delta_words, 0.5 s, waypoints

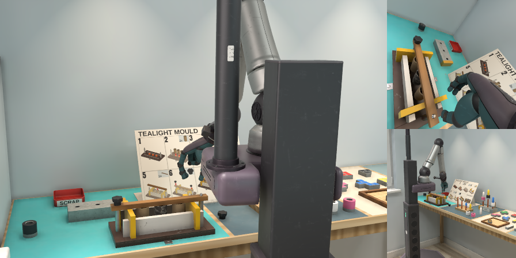R 2 400 1304, 0 100 -1, -89 1 46, 43, tips 15 18 125, 24 76 126, 6 76 126, -10 40 66, -21 40 59. Base. Camera 565, 0 19 98, 100 -1 0

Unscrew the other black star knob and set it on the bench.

R left 195 down 1 near 88 cw 11 close 1t500500500i500500500m500500500r500500500l500500500 B500500500
